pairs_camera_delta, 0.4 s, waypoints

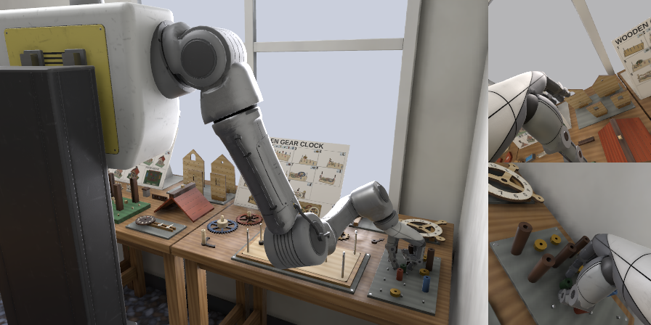R 444 286 1053, 2 96 29, 100 0 -7, 12, tips 15 31 134, 17 71 136, 7 47 81, -11 44 72. L -280 -168 1397, 2 96 29, -33 28 -90, 104, tips 9 10 133, 25 -112 135, 6 -113 135, -11 -113 131. Base. Camera 607, -2 -96 -29

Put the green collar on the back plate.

R: position x=+0 y=+0 z=+0 rotation rx=+0.1 ry=+0.0 rz=-0.1 grip=-11 thumb thumb_x=+2 thumb_y=+7 thumb_z=+0 index index_x=+1 index_y=-10 index_z=+0 middle middle_x=+0 middle_y=+0 middle_z=+0 ring ring_x=+0 ring_y=+0 ring_z=+0 | L: position x=+0 y=+0 z=+0 rotation rx=+0.0 ry=+0.0 rz=-0.1 | base forward=+0 left=+0 turn_left=+0.0
